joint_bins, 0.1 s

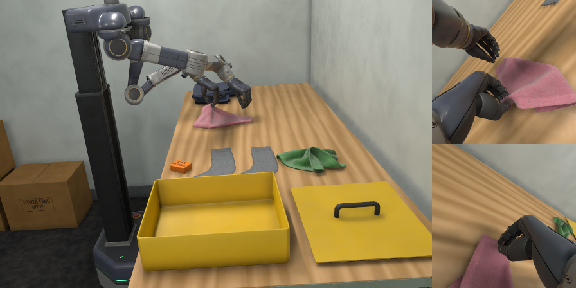R joints -15 71 -92 53 38 -77 97, 559 109 80, 0 2 -100, 95 -31 -1, 0, tips 14 43 124, 21 54 126, 4 53 125, -12 49 122, -27 52 109. L joints 80 -23 -67 120 1 -80 -39, 400 161 80, 0 2 -100, -95 31 0, 1, tips 15 -42 122, 21 -60 126, 4 -57 124, -13 -54 121, -28 -56 110. Torso joints 626. Base. Camera 484 -1746 639, -4 93 -38, 100 1 -8

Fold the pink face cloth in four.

129 128 128 129 128 128 128 0 128 134 125 127 125 126 128 125 127 128 128 128 128 128 128 129 129 126 128 128 127 129 0 128 127 128 128 128 128 128 128 128 128 128 128 128 129 128 128 128 128 128
